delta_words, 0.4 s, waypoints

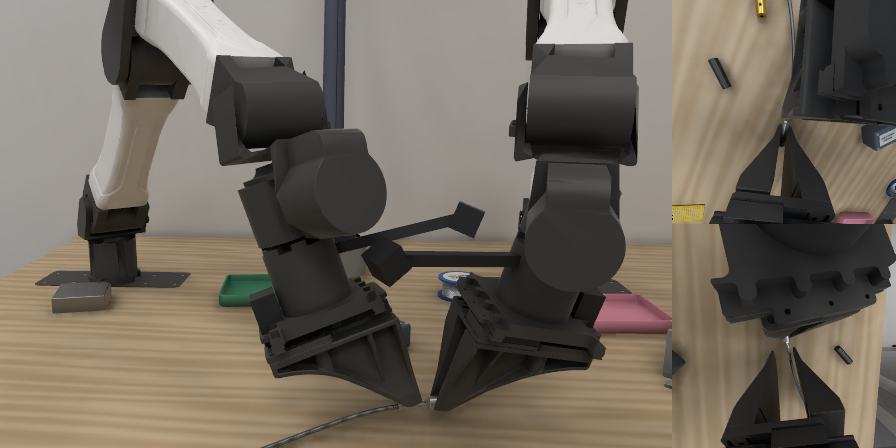R 57 238 485, 33 94 -8, 14 -13 -98, 24. L 87 243 480, -24 96 15, -15 -19 97, 9. Camera 1119, 0 21 98, 100 0 0

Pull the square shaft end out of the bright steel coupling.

R down 12 near 4 tipaway 1 tipleft 1 L right 0 close 4
